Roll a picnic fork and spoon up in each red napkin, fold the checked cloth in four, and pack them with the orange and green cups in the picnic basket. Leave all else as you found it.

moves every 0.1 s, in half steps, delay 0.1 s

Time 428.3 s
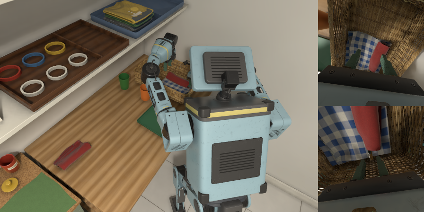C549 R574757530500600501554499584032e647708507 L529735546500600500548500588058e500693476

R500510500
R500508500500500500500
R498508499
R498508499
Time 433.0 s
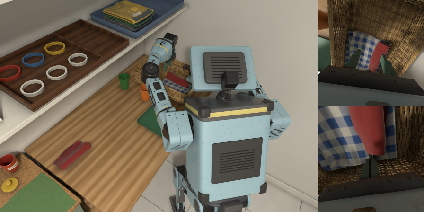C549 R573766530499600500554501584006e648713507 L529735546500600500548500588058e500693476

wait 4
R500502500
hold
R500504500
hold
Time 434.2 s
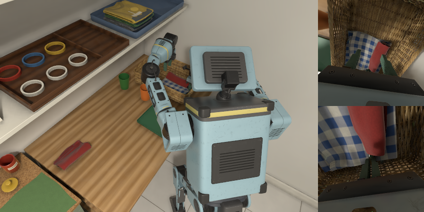C549 R573767530499600500554501584006e648714507 L529735546500600500548500588058e500693476

R500504500
R500504500500500500500
hold
R500500500
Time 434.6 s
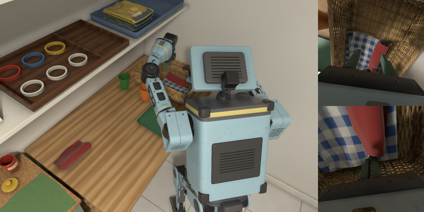C549 R574767530500600500554500584006e647714507 L529735546500600500548500588058e500693476

hold
hold
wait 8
R500496500500500500503
R500494500500500500509
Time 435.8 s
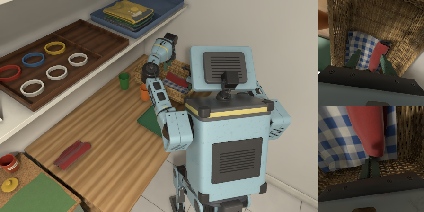C549 R574767530500600500554500584006e647714507 L529735546500600500548500588058e500693476

hold
R500498500500500500508
hold
hold
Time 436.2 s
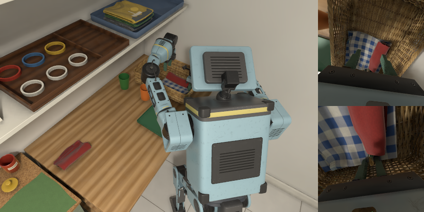C549 R573766530500600500554500584023e647713507 L529735546500600500548500588058e500693476

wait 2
R500502500
R500504500
R501504498
R500504500
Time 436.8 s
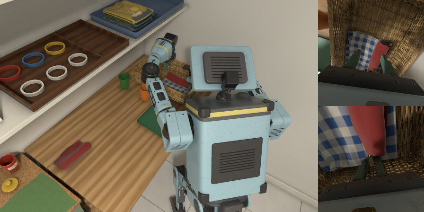C549 R574767530500600500554500584023e647713507 L529735546500600500548500588058e500693476

R500504500501500498500
hold
R500502500
hold
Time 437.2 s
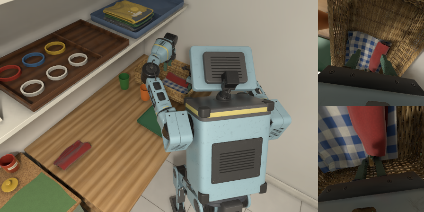C549 R574767530501600500554499584023e647714507 L529735546500600500548500588058e500693476

R500504500
hold
R500500500
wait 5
R500500500500500500497
R500500500500500500509
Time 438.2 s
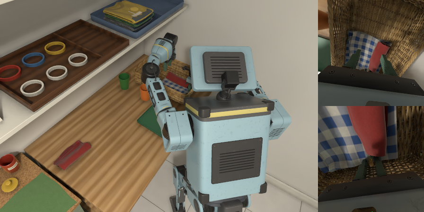C549 R574768530501600500554499584023e647714507 L529735546500600500548500588058e500693476

R500500500500500500497
hold
R500500500500500500497
hold
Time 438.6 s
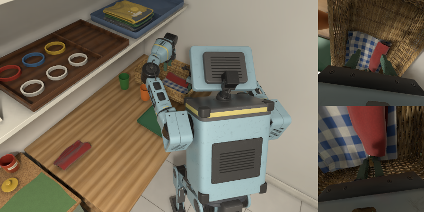C549 R574767529501600500554499584017e647714507 L529735546500600500548500588058e500693476

R500500500500500500497
hold
R500502500500500500497
hold
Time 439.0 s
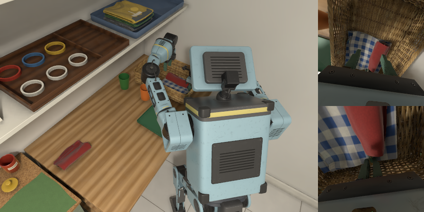C549 R574767530501600500554499584011e647714507 L529735546500600500548500588058e500693476

hold
hold
hold
hold
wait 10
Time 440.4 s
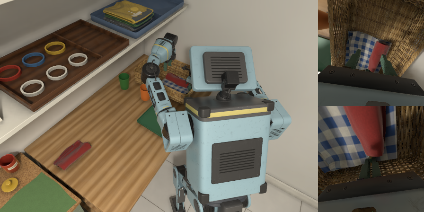C549 R574767529500600501554499584008e647714507 L529735546500600500548500588058e500693476

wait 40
R500502500
R500498500
R500496500499500502500
R499496502499500502497
R498498503
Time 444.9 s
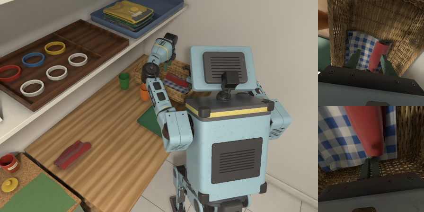C549 R573767529500600500554500584007e647714507 L529735546500600500548500588058e500693476

R495498503
R495500503500500500506
R493500505
R492500507
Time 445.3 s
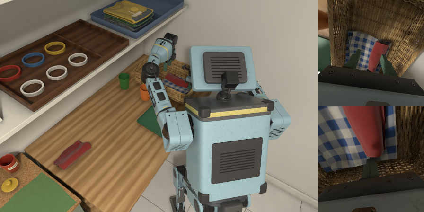C549 R573766530500600500554500584002e646713507 L529735546500600500548500588058e500693476

R492500504
R493500505
R495500503
R495502503
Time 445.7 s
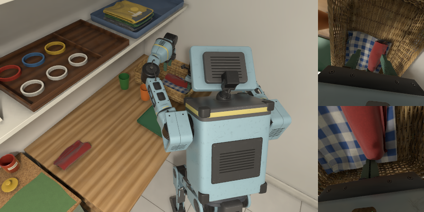C549 R571766531500600500554500584002e644713507 L529735546500600500548500588058e500693476

R495502503
hold
hold
hold
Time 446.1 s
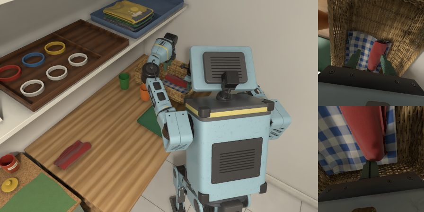C549 R570766532500600500554500584002e643714507 L529735546500600500548500588058e500693476

hold
R501498498500500500508
R501498498498500499512
R500494500
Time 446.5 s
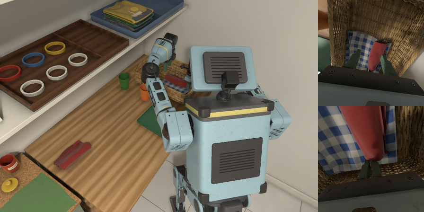C549 R570766532500600500554500584014e643714507 L529735546500600500548500588058e500693476

R500488500
R500474500
R500464500500500500505
R500460500
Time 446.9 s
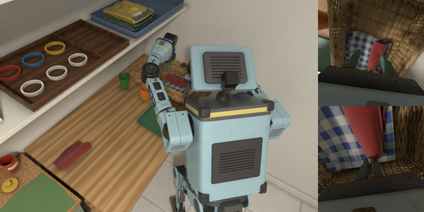C549 R570762532500600499554500584019e643712507 L529735546500600500548500588058e500693476

R497460500500498500505
R492460501
R486460499500498500505
R483462499501496498500
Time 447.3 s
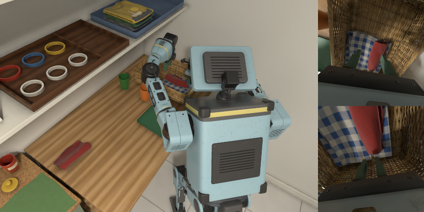C549 R569753532500600499553501585029e642708506 L529735546500600500548500588058e500693476

R482462501501496498508e475472493
R483464499e481474492
R484464498500498500509e483478492
R482466496500496500500
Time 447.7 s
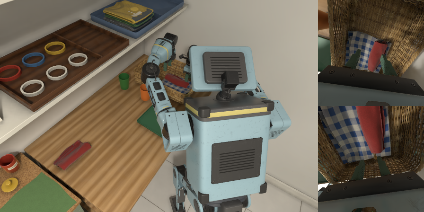C549 R565745531501600500551500586043e637703505 L529735546500600500548500588058e500693476

R481470495500496500507
R481472495
R482476494500498500505
R485478493
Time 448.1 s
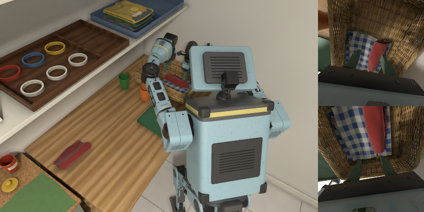C549 R561738530501600500549500587058e632699503 L529735546500600500548500588058e500693476

R487482495500498500500
R492490497
hold
hold
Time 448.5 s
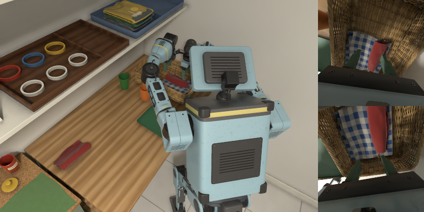C549 R559735529501600500548500588058e629697502 L529735546500600500548500588058e500693476

R508510503500502500495
R516518505502502501488
R523524506500502503500
R525528507499504502492
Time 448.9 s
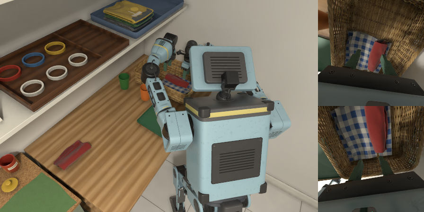C549 R561737530500600500549500587046e631698503 L529735546500600500548500588058e500693476

R525534504500504500500
R523536503500504500492
R526538503500504500500e531518509
R524540501500504500496e533514506
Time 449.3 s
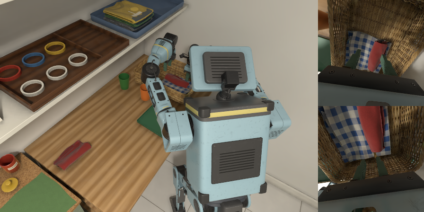C549 R567745531500600500552500586030e638702505 L529735546500600500548500588058e500693476

R524540498
R521542496500502500495
R519546495
R514540498500502500500
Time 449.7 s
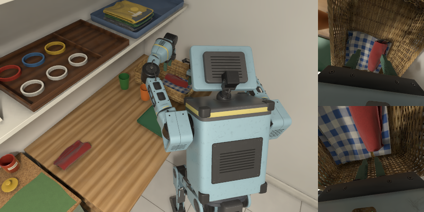C549 R572754530500600500554500584021e644707506 L529735546500600500548500588058e500693476

R510538497
R505538497
R501532498
R501528498
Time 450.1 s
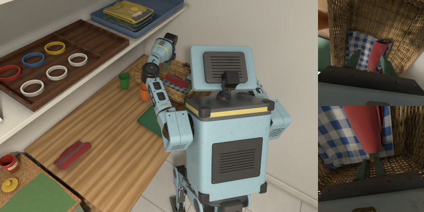C549 R574763530500600500554500584021e647712507 L529735546500600500548500588058e500693476

R500516500
hold
R498500499
hold
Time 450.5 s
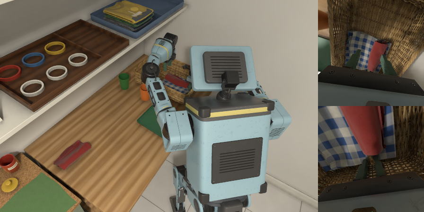C549 R574766530500600500554500584021e648714507 L529735546500600500548500588058e500693476

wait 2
R500502500
R500504500
R500504500
R500504500
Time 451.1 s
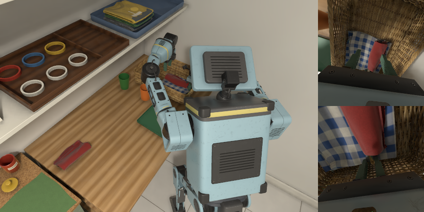C549 R574766530500600500554500584021e647714507 L529735546500600500548500588058e500693476

hold
R500502500
R500504500
hold
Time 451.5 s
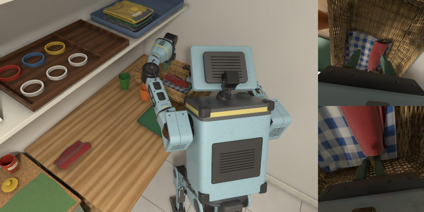C549 R574767530500600500554500584021e647714507 L529735546500600500548500588058e500693476

R500502500
R500502500
R500504500
R500504500
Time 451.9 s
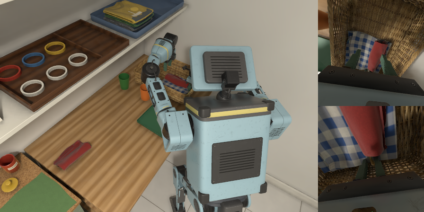C549 R574767530500600500554500584021e647715507 L529735546500600500548500588058e500693476

R500500500
hold
hold
hold
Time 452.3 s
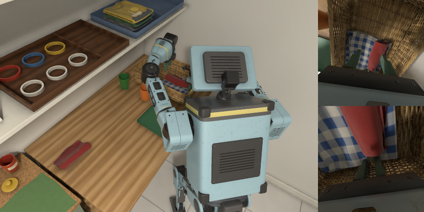C549 R574767530500600500554500584021e647715507 L529735546500600500548500588058e500693476

hold
hold
R500500500500500500497
R500500500500500500509
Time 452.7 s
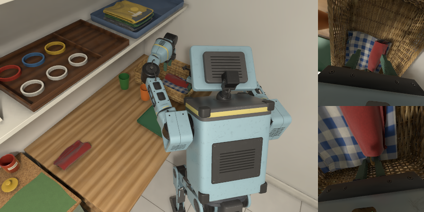C549 R574767530500600500554500584021e647715507 L529735546500600500548500588058e500693476

R500500500500500500497
hold
hold
R500502500500500500497
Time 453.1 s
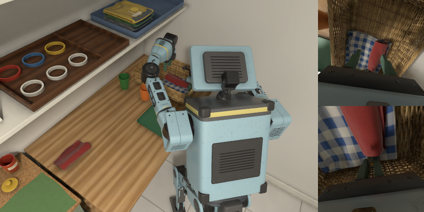C549 R574767530500600500554500584016e647715507 L529735546500600500548500588058e500693476

hold
hold
R500500500500500500497
hold
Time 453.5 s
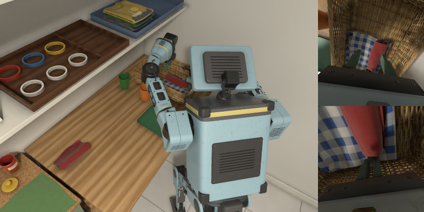C549 R574767530500600500554500584010e648715507 L529735546500600500548500588058e500693476

R500502500500500500497
hold
R498502499500500500497
hold
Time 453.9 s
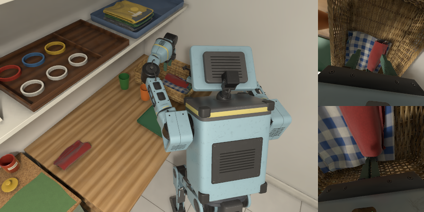C549 R574767530500600501554500584000e648715507 L529735546500600500548500588058e500693476

hold
hold
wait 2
R500498500
R500496500497500500500
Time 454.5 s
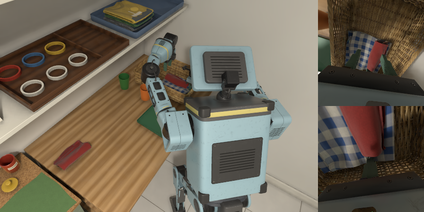C549 R574767530500600501554500584000e647715507 L529735546500600500548500588058e500693476

R500494500
R500494500
hold
R499498502
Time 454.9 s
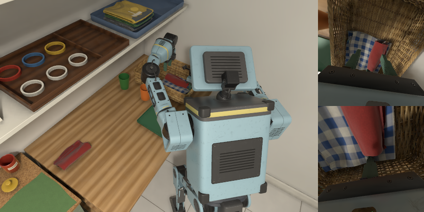C549 R574766530500600499554501584000e647714507 L529735546500600500548500588058e500693476

R498500503
R495500503
R493500505
R493498505
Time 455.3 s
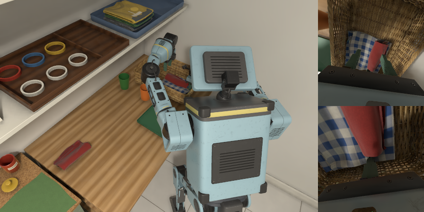C549 R573766530500600499554501584000e647714507 L529735546500600500548500588058e500693476

R495500503
R495500503
hold
hold
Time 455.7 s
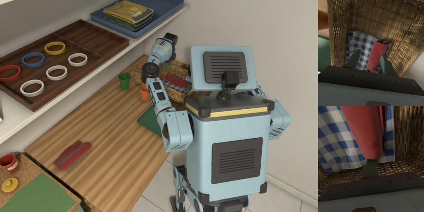C549 R572766531500600499554501584000e645714507 L529735546500600500548500588058e500693476

hold
R497500500
R496498502
R495498503
R495498503
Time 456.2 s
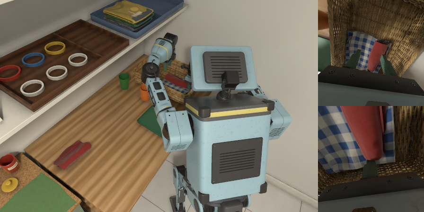C549 R571766531500600499554501584000e644714507 L529735546500600500548500588058e500693476

R495498503
R495498503501498498500
R495498503
hold
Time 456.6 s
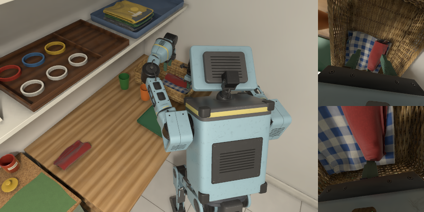C549 R570765532500600500553500585000e642714506 L529735546500600500548500588058e500693476

hold
hold
hold
R500500500500502500508
R501498498500502500514
